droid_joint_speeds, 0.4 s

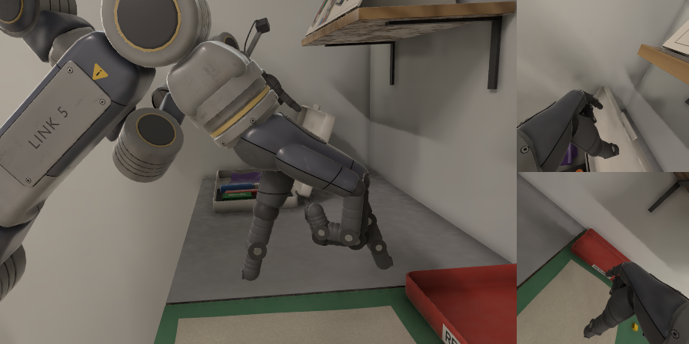R joints -27 16 32 117 -4 -93 -8, 462 -199 112, 0 0 -100, 100 1 0, 72, tips 15 -12 123, 15 106 124, 6 44 74, -10 40 66, -21 39 60. L joints -21 43 66 105 -29 -60 45, 537 473 204, 75 2 -66, 1 -100 -2, 52, tips 15 -1 125, 15 -92 126, 7 -44 74, -10 -41 66, -21 -39 59. Torso joints 605. Base. Camera 396 -544 274, 5 97 -22, 100 -6 -5

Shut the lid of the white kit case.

[0.00, 0.01, 0.00, 0.00, 0.00, -0.01, 0.00, 0.25, 0.000, 0.000, 0.000, 0.000, 0.000, 0.000, 0.000, 0.000, 0.000, 0.000, 0.000, 0.000, 0.000, 0.000, 0.000, -0.05, 0.11, 0.03, -0.27, -0.04, 0.34, 0.21, 0.46, 0.000, 0.000, 0.000, 0.000, 0.000, 0.000, 0.000, 0.000, 0.000, 0.000, 0.000, 0.000, 0.000, 0.000, 0.000, -0.002, 0.000, 0.000, 0.000]
